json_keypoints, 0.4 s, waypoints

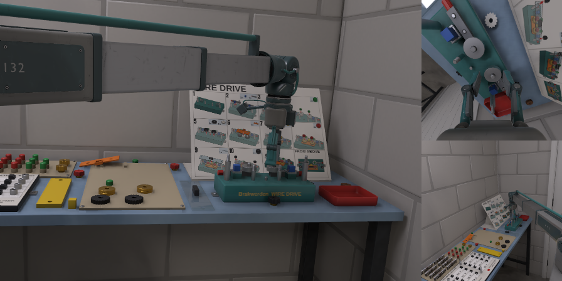R 628 -691 88, 0 0 -100, 88 -47 0, 45. Base. Camera -416 -306 331, 96 -20 -19, -19 -98 6
{"arm": {"points": [627.5, -690.9, 207.9, 598.7, -675.4, 87.9, 656.4, -706.5, 88.0]}, "base": [0.0, 0.0, 0.000]}

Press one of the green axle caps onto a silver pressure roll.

{"arm": {"points": [641.4, -541.7, 223.0, 616.8, -540.8, 102.9, 666.2, -543.2, 103.0]}}
